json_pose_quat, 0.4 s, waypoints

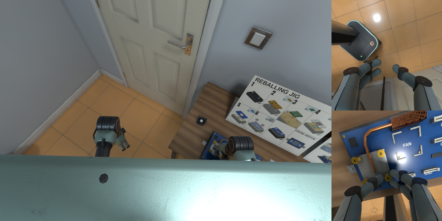R 258 -279 51, 0 0 -100, -67 -74 0, 13, tips 0 -16 145, 12 15 146, -12 14 147. L 306 231 82, -3 3 -100, 77 64 -1, 24, tips 0 21 145, 12 -20 147, -12 -20 146. Base. Camera 113 1 872, 44 1 -90, 3 -100 0
{"right": {"position": [0.258, -0.279, 0.051], "rotation": [0.000, 0.934, -0.358, 0.000], "gripper": 0.013, "thumb": [0.000, -0.016, 0.145], "index": [0.012, 0.015, 0.146], "middle": [-0.012, 0.014, 0.147]}, "left": {"position": [0.306, 0.231, 0.082], "rotation": [0.021, -0.422, -0.906, -0.005], "gripper": 0.024, "thumb": [0.000, 0.021, 0.145], "index": [0.012, -0.020, 0.147], "middle": [-0.012, -0.020, 0.146]}, "base": [0.000, 0.000, 0.000]}

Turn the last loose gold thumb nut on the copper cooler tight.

{"right": {"position": [0.256, -0.279, 0.051], "rotation": [0.000, 0.995, 0.098, 0.000], "gripper": 0.014, "middle": [-0.012, 0.013, 0.147]}, "left": {"position": [0.307, 0.231, 0.082], "rotation": [0.019, -0.425, -0.905, -0.001], "gripper": 0.023, "middle": [-0.012, -0.020, 0.147]}}
